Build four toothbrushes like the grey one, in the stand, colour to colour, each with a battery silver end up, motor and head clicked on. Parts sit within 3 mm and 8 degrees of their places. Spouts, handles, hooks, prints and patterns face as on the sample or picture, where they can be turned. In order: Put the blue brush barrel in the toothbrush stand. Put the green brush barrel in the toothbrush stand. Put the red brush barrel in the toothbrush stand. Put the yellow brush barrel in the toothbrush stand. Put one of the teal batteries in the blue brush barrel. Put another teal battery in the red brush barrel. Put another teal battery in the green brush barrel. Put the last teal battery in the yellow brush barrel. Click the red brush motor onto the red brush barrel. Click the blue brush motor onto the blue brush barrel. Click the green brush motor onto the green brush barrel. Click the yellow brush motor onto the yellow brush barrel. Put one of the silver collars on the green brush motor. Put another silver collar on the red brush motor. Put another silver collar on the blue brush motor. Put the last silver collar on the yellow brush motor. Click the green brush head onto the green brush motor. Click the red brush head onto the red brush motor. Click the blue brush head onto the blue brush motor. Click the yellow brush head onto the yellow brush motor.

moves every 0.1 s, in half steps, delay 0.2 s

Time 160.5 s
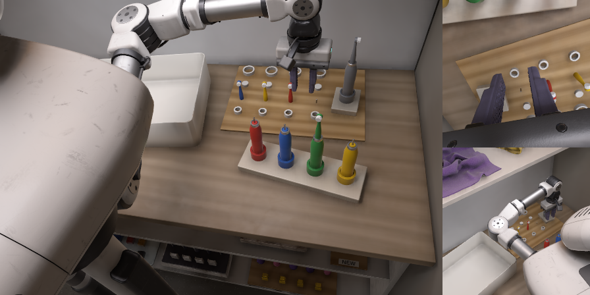C551 R524657419500600499404500529029e434609426

R488552597500494500500
R491552591501494498500
R493550568503494500500
R495546539
R498528516
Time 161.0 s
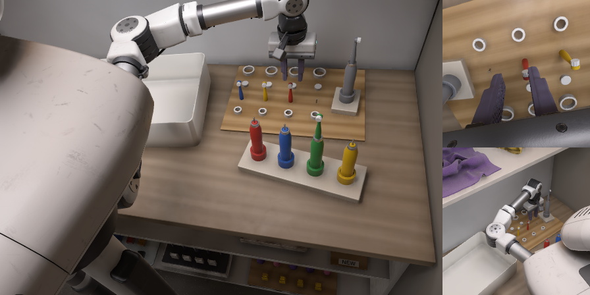C551 R521671443500600499403500524029e432616426

R499510504
hold
hold
R503518500500494500500
R502536501498490499500
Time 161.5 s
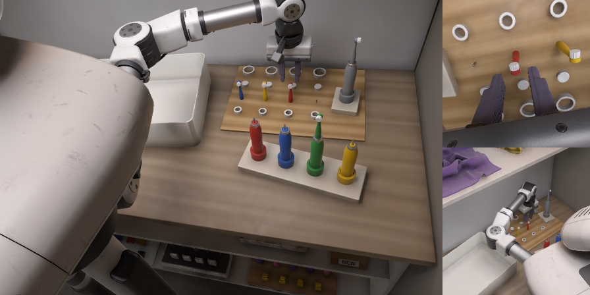C551 R520675445500600500403500523029e432617426

R502554501
R500564500
R501564498
R500554500
R500540500
